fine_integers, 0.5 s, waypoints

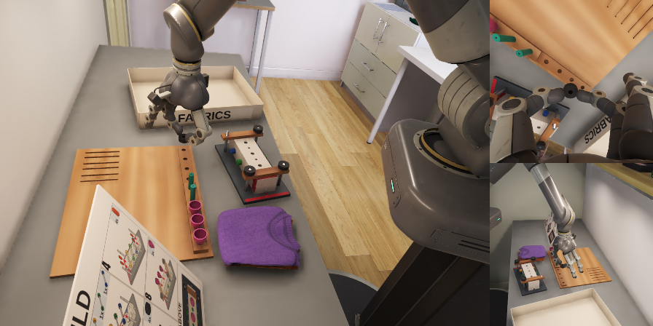R 613 -82 96, 2 -1 -100, 89 -46 2, 19, tips 0 -24 158, 30 100 174, 0 19 160, -30 102 173. Camera 367 574 588, 10 -77 -62, -96 -23 14
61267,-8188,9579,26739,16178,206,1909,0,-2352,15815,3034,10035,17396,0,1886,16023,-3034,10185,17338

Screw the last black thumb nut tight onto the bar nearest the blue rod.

59260,-10257,11314,19872,24267,157,460,0,-1562,15411,3034,9406,17587,0,689,15424,-3034,9473,17566
